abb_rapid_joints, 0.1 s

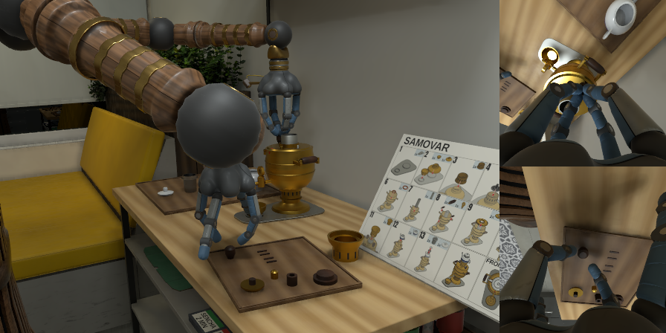R joints 68 67 -114 132 56 -89 115, 446 -225 62, 0 0 -100, 70 -71 0, 39, tips 0 -29 179, 146 0 157, 0 30 179, -146 0 157. L joints 25 89 -93 82 89 -87 -41, 766 70 246, 0 0 -100, 13 99 0, 7, tips 0 13 179, 13 0 179, 0 -13 179, -13 0 179. Torso joints 390. Base. Camera 38 -1150 451, 44 87 -22, 89 -46 -4
T_ROB_R: MoveAbsJ [67.7,66.7,-114.5,132.5,56.4,-89.2,115.4], vmax, fine, tool0;
T_ROB_R: g_MoveTo 39.5;
T_ROB_R: Set_thumb [0.0,-29.4,178.7];
T_ROB_R: Set_index [145.7,0.3,157.3];
T_ROB_R: Set_middle [0.0,29.7,178.8];
T_ROB_R: Set_ring [-145.8,0.3,157.3];
T_ROB_L: MoveAbsJ [25.3,88.8,-93.2,82.2,89.3,-86.5,-40.7], vmax, fine, tool0;
T_ROB_L: g_MoveTo 6.7;
T_ROB_L: Set_thumb [0.0,12.9,179.3];
T_ROB_L: Set_index [13.1,0.5,179.1];
T_ROB_L: Set_middle [-0.3,-13.5,179.4];
T_ROB_L: Set_ring [-13.4,0.2,179.1];
Set_torso [389.6];
Set_base [0.0,0.0,0.0];

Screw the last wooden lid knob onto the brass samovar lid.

T_ROB_R: MoveAbsJ [67.7,66.7,-114.4,132.5,56.4,-89.3,115.4], vmax, fine, tool0;
T_ROB_R: g_MoveTo 39.7;
T_ROB_R: Set_thumb [0.0,-29.5,178.7];
T_ROB_R: Set_index [145.8,0.3,157.3];
T_ROB_R: Set_middle [0.0,29.8,178.8];
T_ROB_L: MoveAbsJ [25.3,88.7,-93.5,82.1,89.3,-86.4,-64.2], vmax, fine, tool0;
T_ROB_L: g_MoveTo 4.3;
T_ROB_L: Set_thumb [0.0,12.0,178.9];
T_ROB_L: Set_index [11.7,2.0,178.1];
T_ROB_L: Set_middle [-0.1,-11.6,178.4];
T_ROB_L: Set_ring [-11.3,-0.8,178.1];
Set_base [0.0,0.1,0.0];
